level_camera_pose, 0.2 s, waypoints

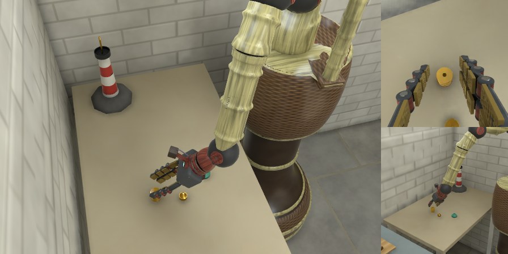R -93 1013 632, -66 74 9, 13 -1 99, 49. Camera 1086, 0 76 65, 100 -1 0
R477753408434574509513499599049

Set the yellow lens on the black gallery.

R476759408433574509512500599049
